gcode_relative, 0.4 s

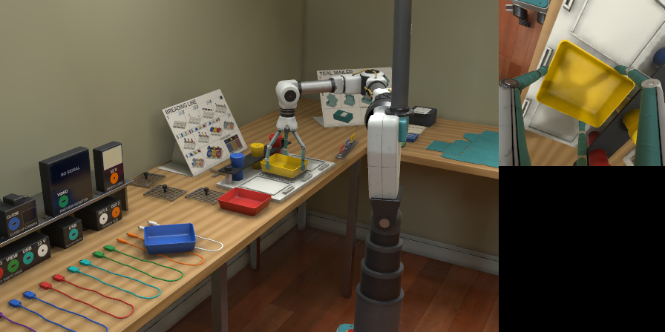R 439 -384 913, 1 1 -100, 96 -27 1, 146, tips 0 -78 200, 69 40 200, -70 40 200. Base. Camera -109 1902 1794, 27 -89 -35, -96 -29 0

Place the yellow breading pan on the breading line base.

G91 G1 X-0.3 Y0.5 Z-8.6 A0.0 B0.0 C0.0 S131.4
M100 (index) -1.0 1.4 0.9
